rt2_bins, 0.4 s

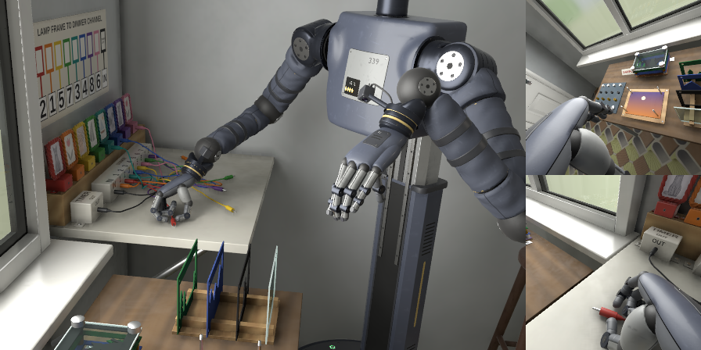R 458 -297 -1, 21 46 -86, 91 -42 0, 7, tips 18 31 106, 18 64 108, 6 44 74, -10 40 66, -21 39 60. L 423 292 260, 0 0 -100, -100 0 0, 96, tips 15 12 123, 21 -106 124, 4 -106 125, -13 -107 122, -28 -104 102. Base. Camera 1149 934 646, -59 -74 -34, -79 61 5

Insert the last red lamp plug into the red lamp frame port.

0 129 128 125 128 128 128 234 128 128 128 128 128 128 128 128 128 128 128 128 128 128 128 128 128 128 128 128 128 0 128 128 128 128 128 128 128 128 128 128 128 128 128 128 128 128 128 128
